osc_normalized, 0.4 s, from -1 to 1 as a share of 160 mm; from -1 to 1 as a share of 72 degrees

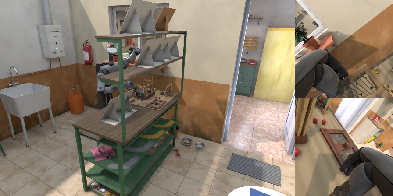R 590 -123 995, 0 -1 -100, 84 55 0, 37, tips 17 20 124, 26 73 125, 6 73 125, -13 40 67. L 469 283 1252, 2 12 -99, 5 -99 -12, 0, tips 17 -37 123, 24 -54 125, 6 -54 124, -13 -42 56. Base. Camera 1816 -1952 1857, -49 80 -36, 85 52 0

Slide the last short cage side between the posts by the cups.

[0.000, 0.000, 0.000, 0.000, 0.000, 0.000, 0.24, 0.000, 0.000, 0.000, 0.000, 0.000, 0.000, 0.000, 0.000, 0.000, 0.000, 0.000, 0.000, 0.001, 0.004, -0.058, 0.000, 0.000, 0.000, 1.00, 0.000, 0.000, 0.000, 0.000, 0.000, 0.000, 0.000, 0.000, 0.000, 0.000, 0.000, 0.000, 0.000, 0.000, 0.000]
